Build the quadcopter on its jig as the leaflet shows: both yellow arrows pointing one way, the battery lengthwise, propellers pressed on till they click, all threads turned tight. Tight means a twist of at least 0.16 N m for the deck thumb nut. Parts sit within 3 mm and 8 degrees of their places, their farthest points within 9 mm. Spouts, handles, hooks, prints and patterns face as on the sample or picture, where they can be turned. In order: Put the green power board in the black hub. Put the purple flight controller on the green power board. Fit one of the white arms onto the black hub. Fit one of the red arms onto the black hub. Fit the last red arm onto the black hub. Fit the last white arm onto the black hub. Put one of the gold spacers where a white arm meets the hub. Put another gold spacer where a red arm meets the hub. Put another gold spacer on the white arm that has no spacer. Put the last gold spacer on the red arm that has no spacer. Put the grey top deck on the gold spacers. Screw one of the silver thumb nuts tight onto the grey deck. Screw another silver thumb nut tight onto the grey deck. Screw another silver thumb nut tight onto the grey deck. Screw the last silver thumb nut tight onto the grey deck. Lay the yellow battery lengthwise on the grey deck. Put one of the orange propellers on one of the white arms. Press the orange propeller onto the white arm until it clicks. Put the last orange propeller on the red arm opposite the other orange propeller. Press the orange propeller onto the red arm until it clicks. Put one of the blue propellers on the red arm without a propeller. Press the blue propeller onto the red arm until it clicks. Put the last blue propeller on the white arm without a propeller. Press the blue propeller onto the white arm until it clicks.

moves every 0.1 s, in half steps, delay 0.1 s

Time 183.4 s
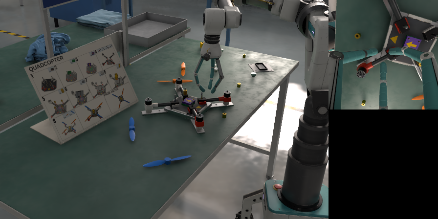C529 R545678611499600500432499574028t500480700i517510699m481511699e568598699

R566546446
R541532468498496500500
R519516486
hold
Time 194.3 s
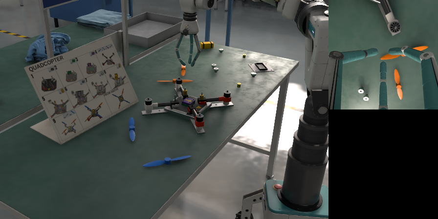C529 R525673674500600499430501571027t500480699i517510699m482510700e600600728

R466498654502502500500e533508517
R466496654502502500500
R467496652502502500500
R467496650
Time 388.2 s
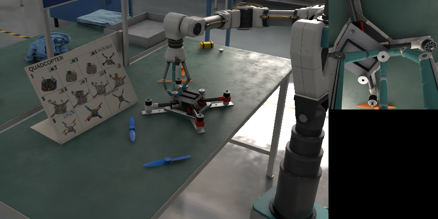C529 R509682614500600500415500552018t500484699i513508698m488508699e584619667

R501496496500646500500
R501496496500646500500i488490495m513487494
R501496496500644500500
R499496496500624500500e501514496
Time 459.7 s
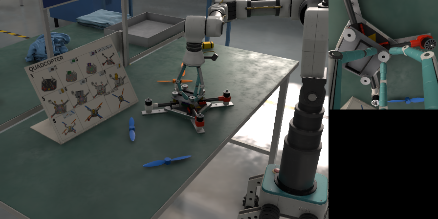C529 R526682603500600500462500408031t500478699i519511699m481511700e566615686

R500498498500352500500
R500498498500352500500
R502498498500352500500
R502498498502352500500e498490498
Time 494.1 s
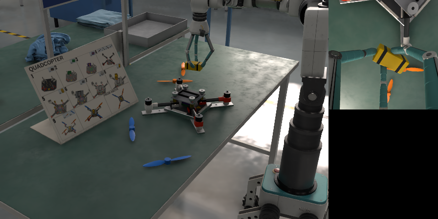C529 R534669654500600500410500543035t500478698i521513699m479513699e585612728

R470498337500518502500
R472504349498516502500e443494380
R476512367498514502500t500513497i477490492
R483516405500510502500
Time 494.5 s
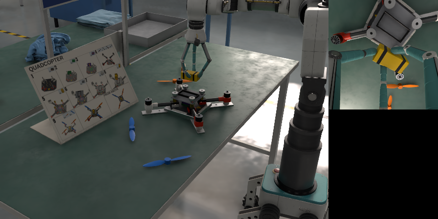C529 R529669627500600500415500552035t500478698i521512699m479513699e572612706

R492518441500506502500
R497514473
hold
hold
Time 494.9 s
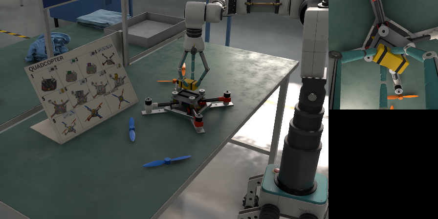C529 R527672614500600500417500556035t500478699i521513699m479513699e568612695

hold
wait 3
R502498500
hold
hold
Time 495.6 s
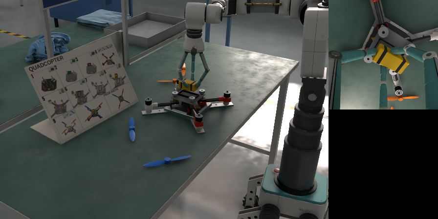C529 R526673614500600500417500556035t500478699i521513699m479513699e568612695

hold
hold
R501500496502502500500
R503504495504502503500
R504512493t500512497m523491492
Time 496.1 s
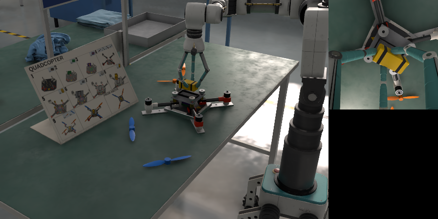C529 R527673615500600500417500556035t500478699i521513699m479513699e568612696

R503518495
R501524496
R500526498
R500524498
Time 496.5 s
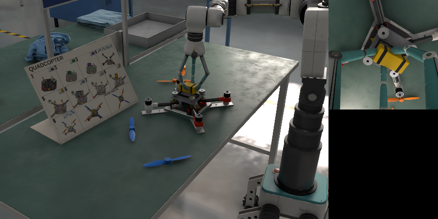C529 R527676614499600501417498556035t500478699i521513699m479513699e568614695

R503518496
R503510496
hold
R500500498
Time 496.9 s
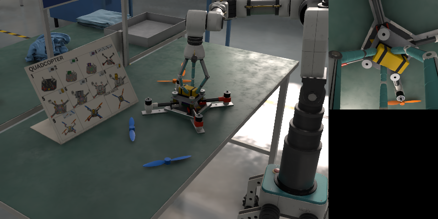C529 R527679614499600501418498556035t500478699i521513699m479513699e568616695

hold
Ri476491492
hold
hold
R502500498
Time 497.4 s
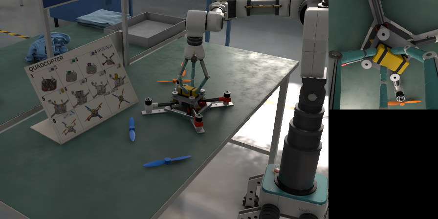C529 R527679614499600501417498556035t500479699i521513699m479513699e569616695

R502504498
hold
R503504496
hold
hold
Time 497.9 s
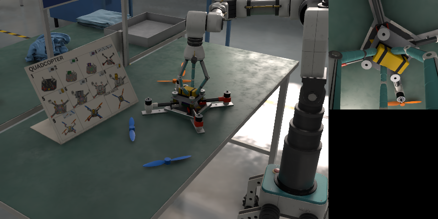C529 R527680614499600501418498557035t500479699i521513699m479513699e569616695

hold
R500500498t500508498i482493494m518493494
Rt500503499i494497498m506498498
Rt500499500i501500500m499500500
Rt500499500i501500500m499500500
Rt500498500i501501500m499501500
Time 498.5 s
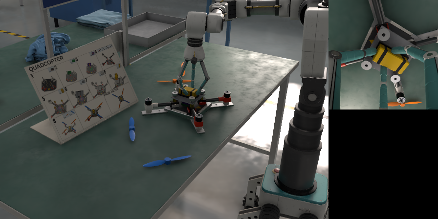C529 R527681614499600501417498556039t500477699i523514699m477514699e569617695

Rt500498500i501501500m499501500
Rt500493500i504503500m495503500
Rt500492500i505503500m495503500
Ri504501500m497501500
hold
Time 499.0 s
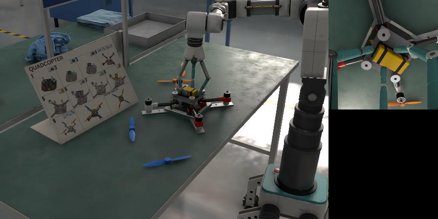C529 R527681614499600501417498556051t500469699i528517699m472517699e569617695

Rt500499501
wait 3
R500488498
R500478498500502500500
R499466504500504500500
R499462514500508500500
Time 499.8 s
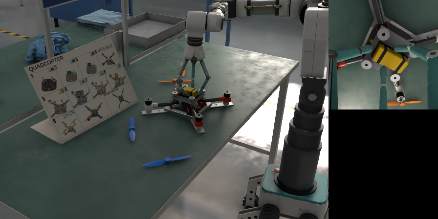C529 R527679614499600501418498557053t500467700i529516699m472517699e569616695

R491470545500520500500
R484482578500534500500
R476494616500548500500e532496584
R472496639498558500500
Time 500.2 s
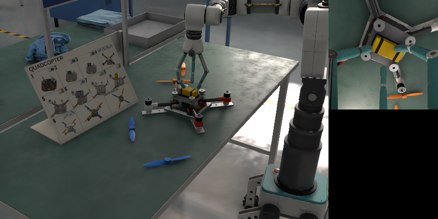C529 R525675620499600501423498564053t500467700i529516699m472517699e570614700

R467496652498564500500
R466498656498566500500
R466500656500566500500
R466500656500566500500
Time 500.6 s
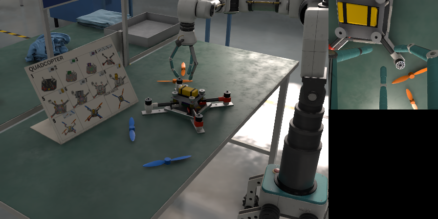C529 R520674644499600500450500586053t500467700i529516699m472517699e577614716

R468498657500566500500
R469498653500566500500e545496560
R472510635500558498500
R476524607500548498500
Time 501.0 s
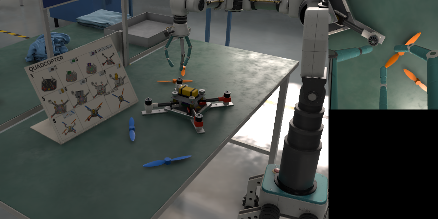C529 R514675671500600500486500599053t500467700i529516699m472517699e585615728

R486544571502530500500
R492558537502516500500
R498552512
R500536500
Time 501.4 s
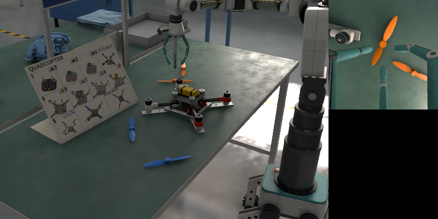C529 R511681686500600500507500600053t500467700i529516699m472517699e589617733

hold
hold
hold
hold
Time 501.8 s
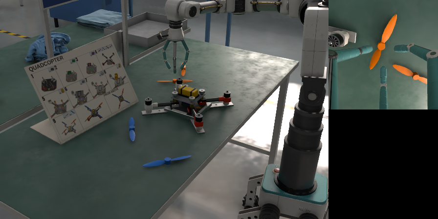C529 R511686686500600500508500600053t500467700i529516699m472517699e590620733

R498504498t500505500i496498500m504497500
R498512498
R499530496500502500500t500501500i499499500m500499500
R501548496t500506499i493496499m506497499
R501558496t500501500i499499500m501500500
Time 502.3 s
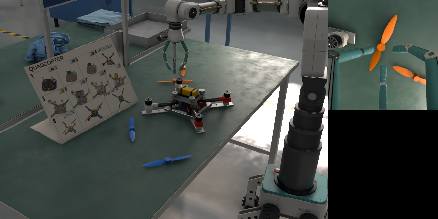C529 R510688686500600500508500600045t500471700i525515699m475514699e590621732

R500560498e504526499
R500548498m498501501
R502538498
R502522498
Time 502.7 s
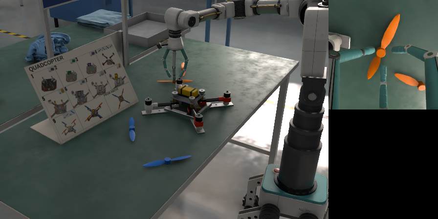C529 R510698686500600500509500600042t500473700i524513699m476514699e590625732

R500510498
R500502498
hold
hold
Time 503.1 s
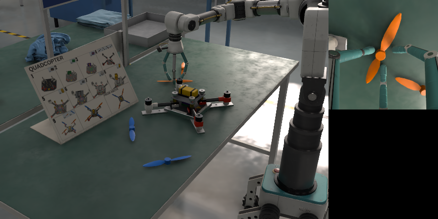C529 R510701686500600500509500600042t500472700i524514699m476514700e590627732

hold
Rt500505500i496498500m505497500
hold
Rt500506500i496498500m505497500
Rt500506500i496498500m505497500
